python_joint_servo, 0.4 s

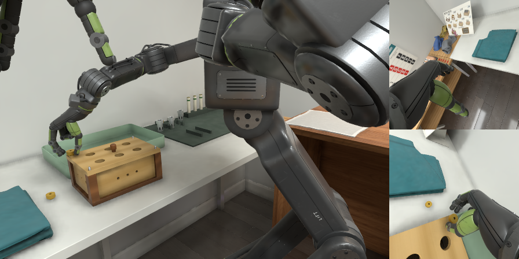R joints 76 4 -94 83 40 -73 78, 518 95 882, 0 0 -100, 99 16 0, 31, tips 15 24 124, 24 70 125, 6 70 126, -10 40 66, -21 39 60. L joints 103 121 -52 128 99 -99 26, 203 482 1174, -1 0 -100, -94 -34 1, 96, tips 15 12 123, 21 -106 124, 4 -106 125, -13 -107 122, -28 -104 102. Torso joints 435. Base. Camera -26 768 1192, 22 -92 -31, -97 -22 -3
right.servo_j([1.327, 0.072, -1.640, 1.451, 0.702, -1.279, 1.368])
right.gripper.move(0.031)
right.move_thumb(0.015, 0.024, 0.124)
right.move_index(0.024, 0.070, 0.125)
right.move_middle(0.006, 0.070, 0.126)
right.move_ring(-0.010, 0.040, 0.066)
right.move_little(-0.021, 0.039, 0.060)
left.servo_j([1.796, 2.119, -0.915, 2.237, 1.723, -1.735, 0.458])
left.gripper.move(0.096)
left.move_thumb(0.015, 0.012, 0.123)
left.move_index(0.021, -0.106, 0.124)
left.move_middle(0.004, -0.106, 0.125)
left.move_ring(-0.013, -0.107, 0.122)
left.move_little(-0.028, -0.104, 0.102)
torso.move(0.435)
base.move(0.000, 0.000, 0.000)

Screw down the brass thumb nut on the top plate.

right.servo_j([1.344, 0.078, -1.624, 1.468, 0.717, -1.300, 1.361])
right.gripper.move(0.030)
right.move_thumb(0.015, 0.025, 0.124)
right.move_middle(0.006, 0.071, 0.125)
right.move_little(-0.021, 0.039, 0.059)
